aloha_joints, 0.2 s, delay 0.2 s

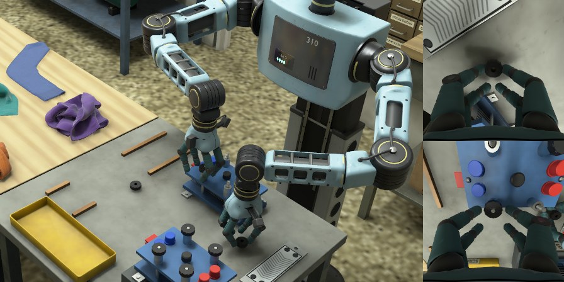R joints 82 20 -88 93 -97 90 163, 452 -19 109, -1 0 -100, 0 100 0, 38, tips 18 -27 130, 19 27 131, -19 26 131, -19 -27 131. L joints 67 38 -82 93 -108 85 27, 486 154 28, 0 0 -100, 89 -46 0, 23, tips 18 20 131, 19 -20 131, -19 -12 129, -19 11 129. Torso joints 744. Base. Camera 1442 819 1125, -63 -52 -58, -68 73 9
[1.170, 0.669, -1.426, 1.626, -1.886, 1.480, 0.470, 0.21, 0.018, 0.020, 0.131, 0.019, -0.020, 0.131, -0.019, -0.012, 0.129, -0.019, 0.011, 0.129, 1.430, 0.349, -1.534, 1.628, -1.700, 1.564, 2.846, 0.34, 0.018, -0.027, 0.130, 0.019, 0.027, 0.131, -0.019, 0.026, 0.131, -0.019, -0.027, 0.131, 0.744, 0.000, 0.000, 0.000]

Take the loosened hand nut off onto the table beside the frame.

[1.152, 0.669, -1.440, 1.619, -1.905, 1.449, 0.421, 0.09, 0.018, 0.020, 0.131, 0.019, -0.019, 0.131, -0.019, -0.013, 0.129, -0.019, 0.012, 0.129, 1.430, 0.350, -1.534, 1.627, -1.700, 1.564, 2.845, 0.34, 0.018, -0.027, 0.130, 0.019, 0.028, 0.131, -0.019, 0.026, 0.131, -0.019, -0.026, 0.131, 0.744, 0.000, 0.000, 0.000]
